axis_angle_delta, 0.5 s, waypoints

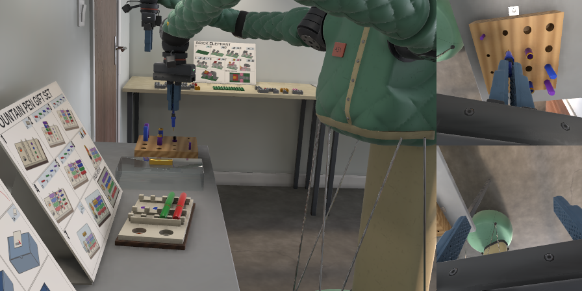R 550 -632 306, 0 0 -100, -34 -94 0, 110. L 609 -187 172, 0 0 -100, 76 -65 -1, 5. Camera 1089 1124 422, -42 -87 -25, -91 42 5

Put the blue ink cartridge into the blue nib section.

right position: 0.2 -0.1 -0.1
left position: -0.3 -11.6 -0.4; rotation: 0.45 0.83 0.33 0.1; gripper: 0.0
